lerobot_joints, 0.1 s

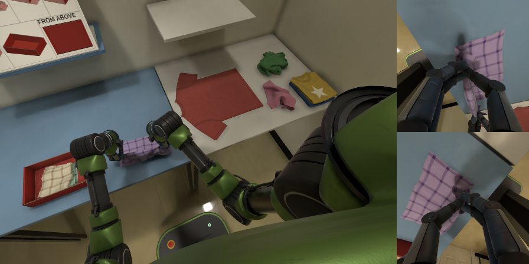R joints -22 3 108 8 -72 168, 501 -35 86, 0 0 -100, -83 -56 0, 0, tips 0 -7 145, 12 4 147, -12 3 146. L joints -7 2 110 14 -75 160, 524 144 93, 0 0 -100, 88 -47 0, 0, tips 0 7 144, 12 0 145, -12 0 145. Torso joints 653. Base. Camera 94 -27 842, 46 -21 -86, -41 -91 0
{"right_j1.pos": -22.0, "right_j2.pos": 2.9, "right_j3.pos": 108.3, "right_j4.pos": 8.0, "right_j5.pos": -71.9, "right_j6.pos": 168.3, "right_grip.pos": 0, "right_thumb_x.pos": 0.0, "right_thumb_y.pos": -6.9, "right_thumb_z.pos": 145.2, "right_index_x.pos": 11.5, "right_index_y.pos": 3.8, "right_index_z.pos": 146.7, "right_middle_x.pos": -11.5, "right_middle_y.pos": 2.8, "right_middle_z.pos": 146.3, "left_j1.pos": -6.7, "left_j2.pos": 2.1, "left_j3.pos": 110.4, "left_j4.pos": 13.8, "left_j5.pos": -74.8, "left_j6.pos": 159.7, "left_grip.pos": 0, "left_thumb_x.pos": 0.0, "left_thumb_y.pos": 7.3, "left_thumb_z.pos": 144.4, "left_index_x.pos": 11.5, "left_index_y.pos": 0.4, "left_index_z.pos": 144.7, "left_middle_x.pos": -11.5, "left_middle_y.pos": 0.2, "left_middle_z.pos": 145.4, "t1.pos": 652.9, "forward.pos": 0.0, "left.pos": 0.0, "turn_left.pos": 0.0}

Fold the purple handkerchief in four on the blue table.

{"right_j1.pos": -21.3, "right_j2.pos": 4.5, "right_j3.pos": 104.7, "right_j4.pos": 7.9, "right_j5.pos": -70.0, "right_j6.pos": 168.4, "right_grip.pos": 0, "right_thumb_x.pos": 0.0, "right_thumb_y.pos": 20.1, "right_thumb_z.pos": 128.6, "right_index_x.pos": 11.5, "right_index_y.pos": -16.3, "right_index_z.pos": 135.4, "right_middle_x.pos": -11.5, "right_middle_y.pos": -16.3, "right_middle_z.pos": 135.5, "left_j1.pos": -6.3, "left_j2.pos": 4.6, "left_j3.pos": 105.6, "left_j4.pos": 14.9, "left_j5.pos": -72.9, "left_j6.pos": 157.7, "left_grip.pos": 0, "left_thumb_x.pos": 0.0, "left_thumb_y.pos": -16.8, "left_thumb_z.pos": 130.5, "left_index_x.pos": 11.5, "left_index_y.pos": 16.1, "left_index_z.pos": 135.6, "left_middle_x.pos": -11.5, "left_middle_y.pos": 17.4, "left_middle_z.pos": 135.7, "t1.pos": 652.9, "forward.pos": -0.2, "left.pos": 0.0, "turn_left.pos": 0.0}
